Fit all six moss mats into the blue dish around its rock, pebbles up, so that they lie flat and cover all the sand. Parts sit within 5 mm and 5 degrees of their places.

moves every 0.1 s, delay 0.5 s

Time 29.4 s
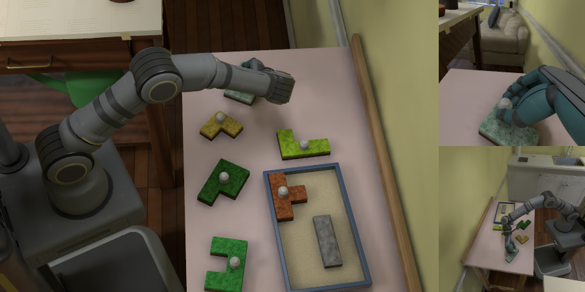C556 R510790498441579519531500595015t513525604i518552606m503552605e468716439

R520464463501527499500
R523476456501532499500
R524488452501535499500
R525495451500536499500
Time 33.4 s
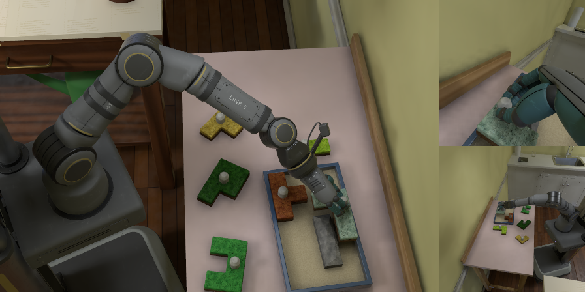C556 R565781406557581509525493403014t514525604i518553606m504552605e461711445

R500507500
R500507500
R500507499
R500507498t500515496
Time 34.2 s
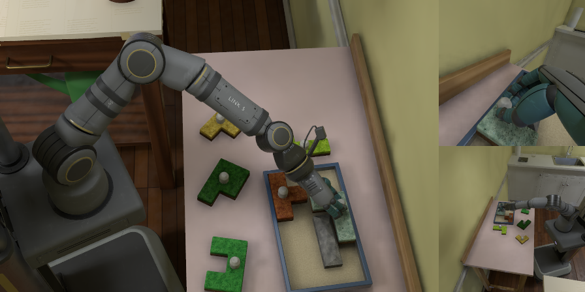C556 R564785406559580508525491404014t514525604i518553606m504552605e462714448

hold
R500502499
hold
hold
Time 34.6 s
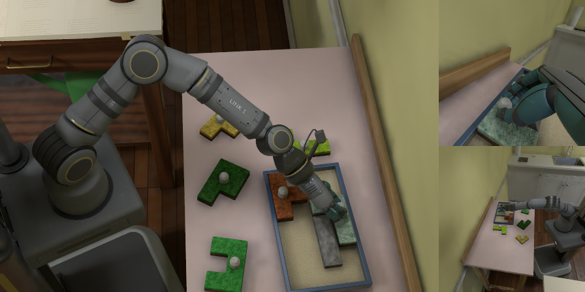C556 R564787405559580508524491403014t513525605i518553606m504552605e463716449

Rt501510497i499491497m500498499
R500500500t500503499i500497499m500499499
Rt500499500i500501500m500501500
Rt500499500i500501500m500501500
R500499500t500498500i500502500m500502500
R500497500t500498500i500502500m500503500
R500492499t500494500i500507499m500506500
R499485500501499500500t499498500i499502499m500502500
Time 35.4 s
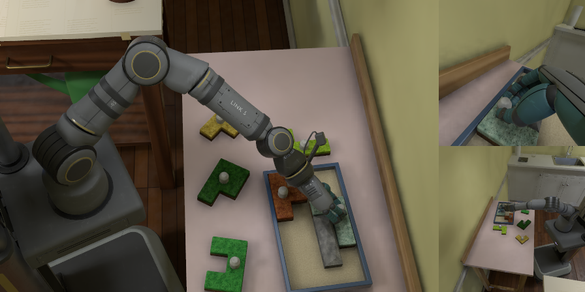C556 R564788405559580507524491403016t514524605i519554606m504553605e463717449

R494477501501495500500t499494499i499506499m500506500
R487471503501490500500t499492500i500508500m500509500
R476473506501482500500i500507500
R465480509501474500500t500496500
R457490512501468501500
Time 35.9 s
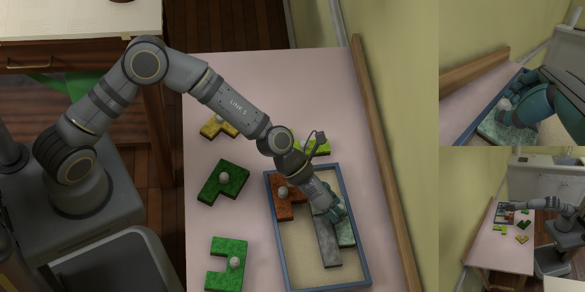C556 R564787405559580507524491403025t514520605i519559606m504557605e463716449

R453496514502465502500e465467472
R451500515502464502500e468470464
R451501516502463502500e470473459
R451501516502463502500e472477457
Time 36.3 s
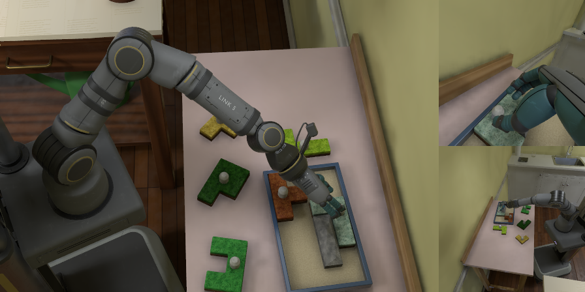C556 R559779406558580516536492407040t512513605i518566605m504566605e457708446

R451500516501463502500e475483461
R451500516501462502500e479488468
R452500516501462502500
R452502516501462503500
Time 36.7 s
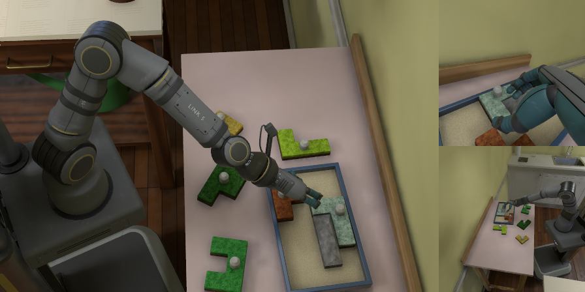C556 R544777411547580537568494427041t513512604i518566605m504567605e446698438

R452503516500463503500
R452506516500463503500
R455510515500465503500
R462517513500470503500
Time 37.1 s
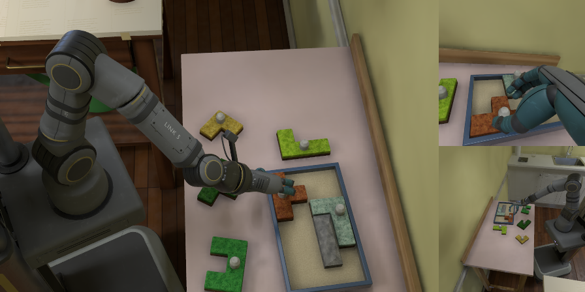C556 R528777417527580553592495461041t513512604i518566605m504567605e438691426

R471524510500477502500
R483525506500485501500
R492521502
R497514500
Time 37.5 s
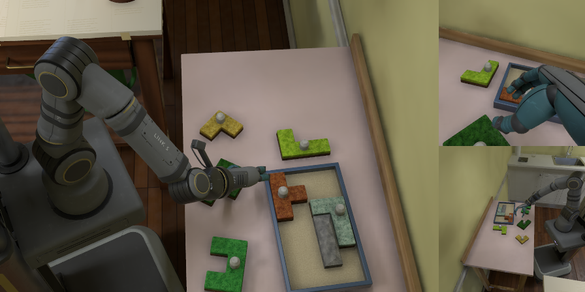C556 R511778423501581559600498501041t513512604i518566605m504567605e434690421

hold
hold
hold
R501500500
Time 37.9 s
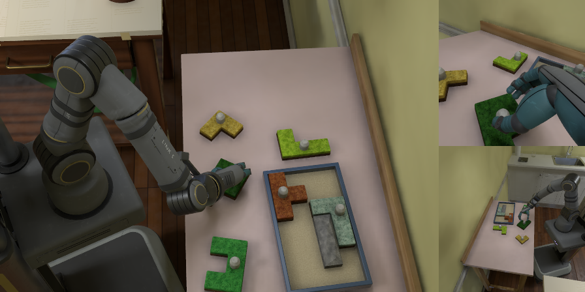C556 R501785426485581557597499526041t513512604i518566605m504567605e441692424

hold
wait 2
R501500501
hold
hold
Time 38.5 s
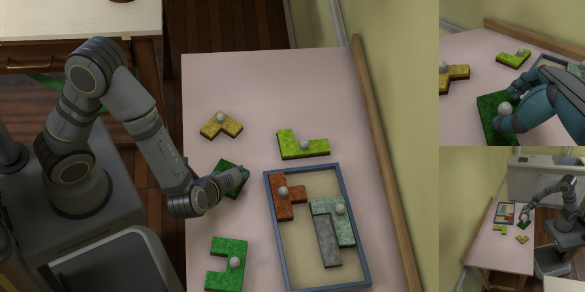C556 R501788426484581557596499527041t513512604i518566605m504567605e445694425

hold
R501504500
R501507499t500503500i500497500m500498500
R501509499499500500500t500509500i500492500m500492500
R501507499t500512500i500488500m500488500
R501504500t500511500i500488500m500488500
R500502500t500510500m500490500
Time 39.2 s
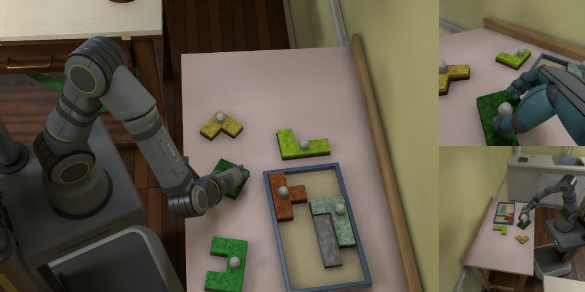C556 R501788426484581557596499527041t513512604i518566605m504567605e445694426

Rt500502499i500499499m500500499
Rt501507498i499496498m500501499
Rt501512495i499492497m500499498
Rt501511496
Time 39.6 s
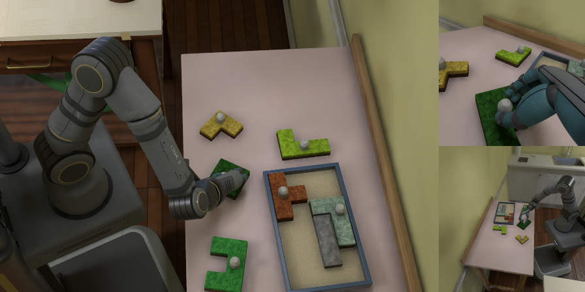C556 R501790426484581557596500527023t513521604i518557605m504558605e448695426

R501497500t501512496i500489497m500496499
R501492500
R501483500
R502474500500501500500i499491497
R510462500500505500500
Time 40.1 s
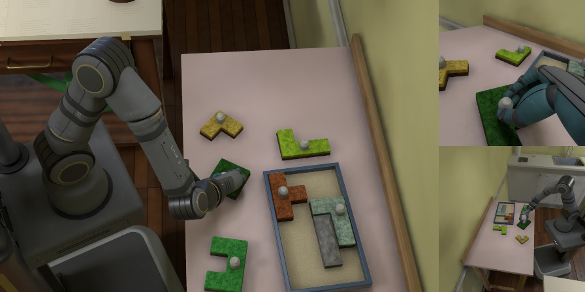C556 R501791426485581556596500527016t513525604i517555605m503554604e448695426

R520455499500511500500
R537459498501520499500
R552470497501528498500
R563483498500533498500
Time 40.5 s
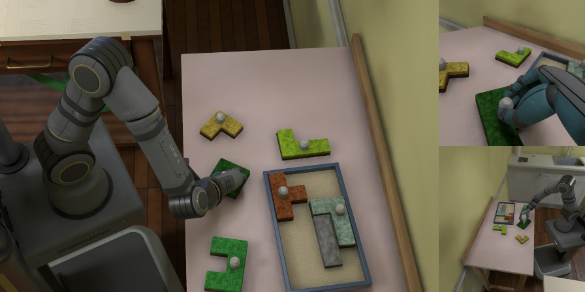C556 R501789426484581556596500527015t513526603i518553605m503553604e446694426

R567492499500536498500
R568497499500537498500
R568500499500537498500e528514536
R567504499499537498500
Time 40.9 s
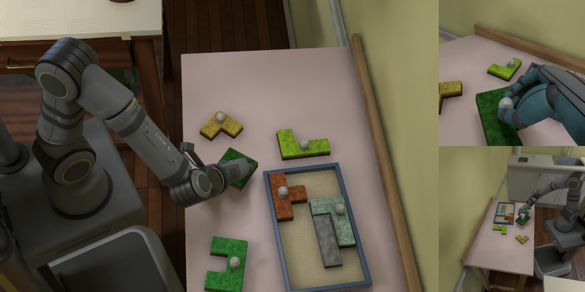C556 R507776426490581558599500517015t513526604i518553605m503553604e433690420

R564509500499535498500
R551517501499528498500
R535524501499519498500
R519525500499511499500
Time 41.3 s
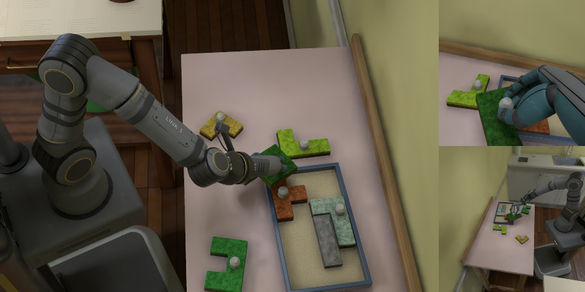C556 R528772425514581557598498480015t513526604i518553605m503553604e436691424

R509521499
R503513499
R501507499
hold
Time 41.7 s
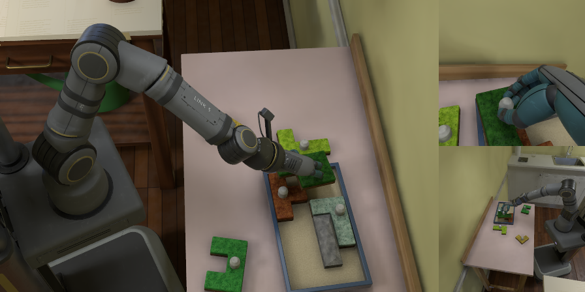C556 R549774424535581547583496445015t513526604i518553605m503553604e447697436

hold
hold
hold
hold
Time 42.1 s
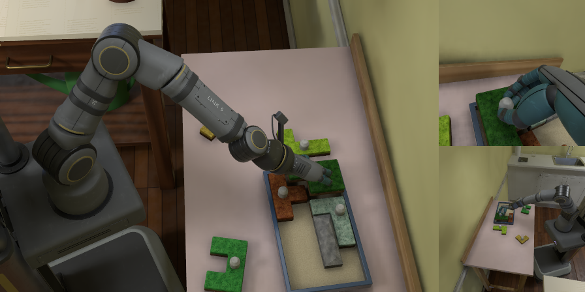C556 R554781424540581543578495437015t513526604i518553605m503553604e452703442

hold
hold
R499500499
hold
Rt502511497m500496498
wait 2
R500500500
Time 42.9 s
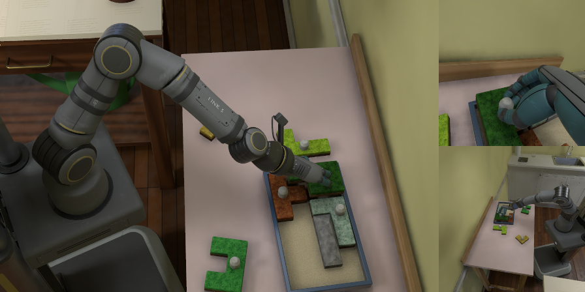C556 R554781424540581543578495437015t513526604i518553605m503553604e453703443

R500502501500500499500
R500503501
R500504501
R500504500
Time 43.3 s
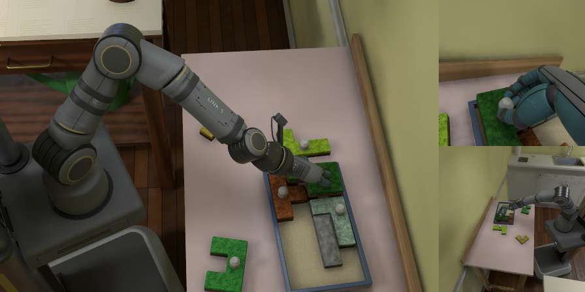C556 R554782424540581543578495437015t513525604i518553605m503553604e453703443

R500505500
R500506499
R500507500
R501507500
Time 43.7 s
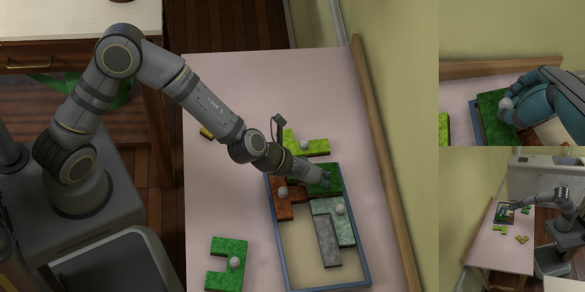C556 R554782424541581543578494437015t513525604i518553605m503553604e453704444

R501508500
R501507500
R501507500
R500506500t500512497m501496499
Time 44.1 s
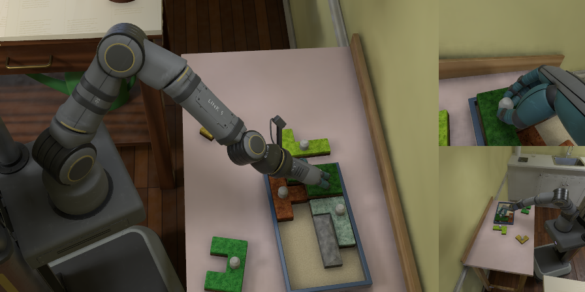C556 R554784424541581543578494437015t513525604i518553605m503553604e454705445

R500506500
R500504500
hold
hold
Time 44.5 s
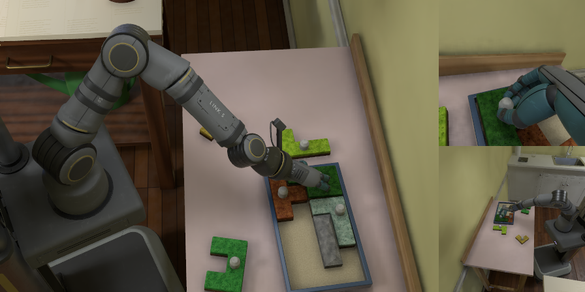C556 R554787424541581543578494437015t513525604i518553605m503553604e455707447

hold
Rt501506498i500495499m500498499
Rt499500500i500499500m500499500
Rt500499500i500501500m500501500
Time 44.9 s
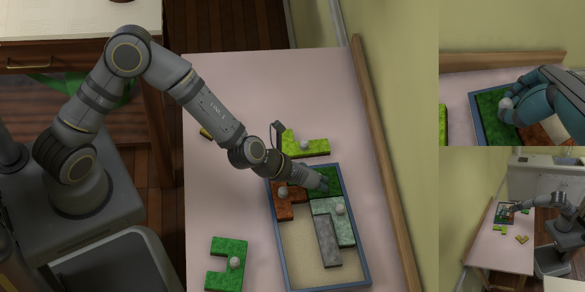C556 R554788424541581543578494437015t512525604i518553605m504553604e456708448

Rt500499500i500502500m500502500
R501499500t500498500i500502500m500503500
R501497500t500497500i500503500m500503500
R501493499t500494500i500506500m500506500e497497500
R500488501501499499500t500498500i500502500m500503500
R498481507501494499500t500493500i500506500m500507500
R497478516502488500500t500493500i500507500m500507501
R495481527503480501500
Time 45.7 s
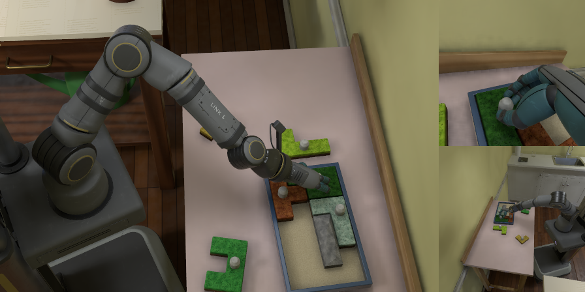C556 R554788424541581543578494437020t512523604i518556605m503555605e456709448

R494487537504474502500
R493495543504470502500
R492501544504469502500m500501500e509505497
R493508539504472502500
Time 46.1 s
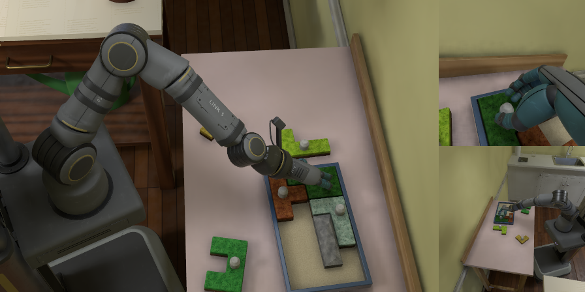C556 R554784426540580545580494440032t512517604i518562605m503562605e455707447

R494515532503477502500
R497519520502486501500
R499519510
R500514503
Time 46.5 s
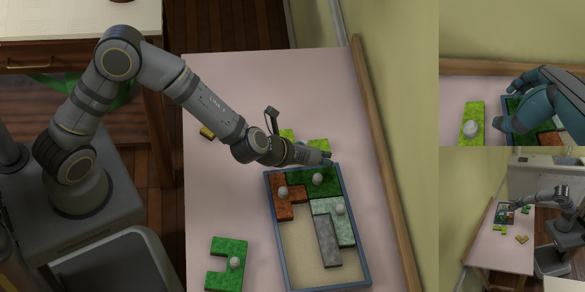C556 R551780438524579557593497464041t512513604i518566605m503566605e453703441

R500507501501499500500
hold
hold
hold
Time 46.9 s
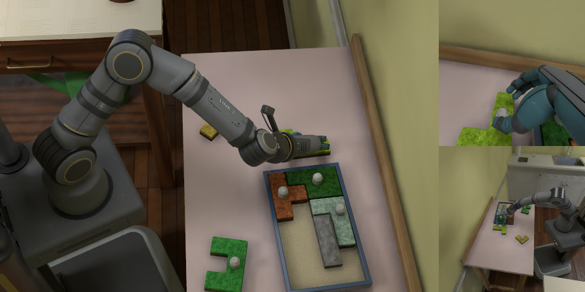C556 R549785448509577563599500487042t512512604i518566605m503567605e458706442

R500504500
R500508500t500503500i500497500m500497500
R500509500t500509500i500492500m500491500
R500507500t500512500i500488500m500488500
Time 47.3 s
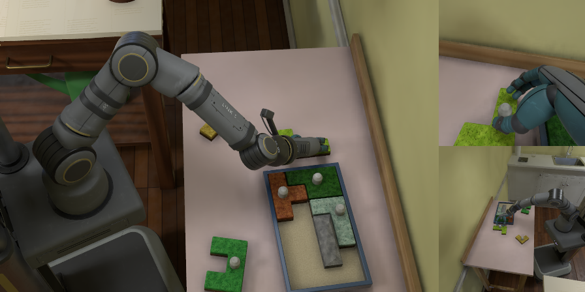C556 R549788448508577564599500488042t512512604i518566605m503567605e459708442

R500505500t500511500i500488500m500487500
Rt500510500m500494500
R500501500t500503500i500494500m500494500
Ri499497499m500498499
Rt501507498i499494498m500496498
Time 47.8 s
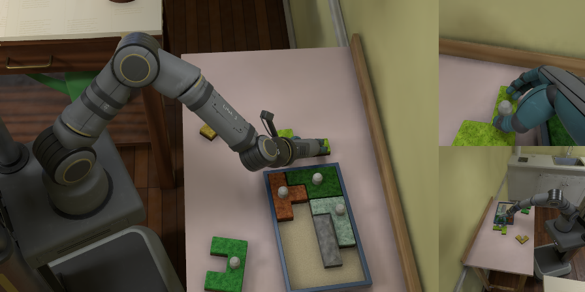C556 R549789448508577564599500488035t512515604i518563605m503563606e460709443

R500500500t502514495i499492496m500496497
R500496500i499491497
R500490500t501515495i499490497m501493498
R500478499
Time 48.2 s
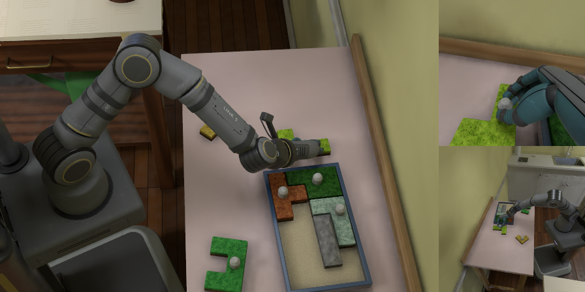C556 R549790448508577564599500488017t512524605i518553606m503553606e461710443

R499467496500502501500i500489497
R497458485500509500500
R495455473500517500500e468473490
R493464461500525499500
R491476454501530499500
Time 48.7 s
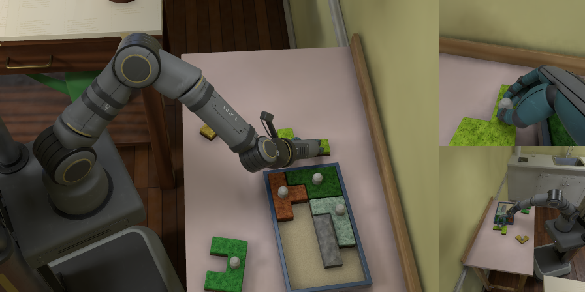C556 R549790449508577564599500488015t513525604i518553605m503552605e460709443

R490488450501533499500
R490495448500534499500
R489499448500534500500
R489501448500534500500
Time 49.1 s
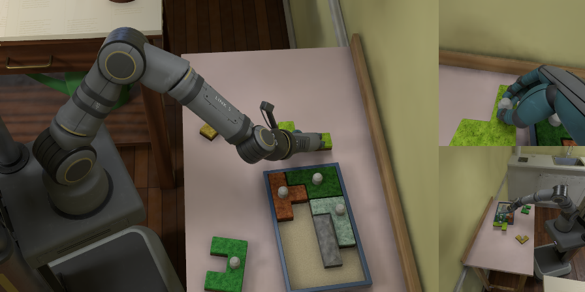C556 R548778445513577563598500481014t513525604i519552606m504552606e453702440

R489501448500535500500
R490501449500535499500
R491500450499535499500
R491500450499534499500
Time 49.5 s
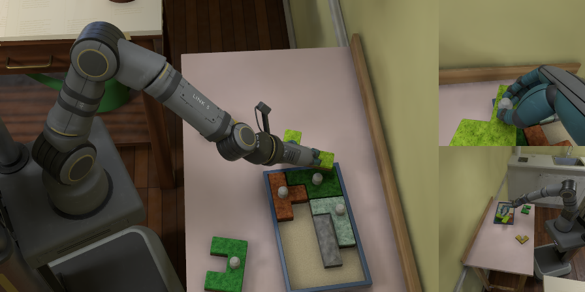C556 R546772429535576555586499448014t513525604i519552606m504552606e444696436

R492499450499534499500
R492500450499534499500
R493502450499534499500
R493507453499533499500e523518510
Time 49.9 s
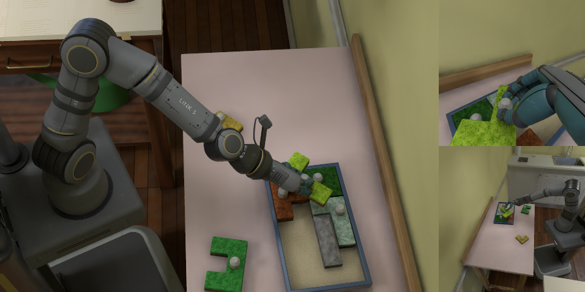C556 R543772412553576538560499420014t513525604i519552606m504552606e441695438

R495515460499527499500
R496522470499521499500
R497524481499513500500
R498521491
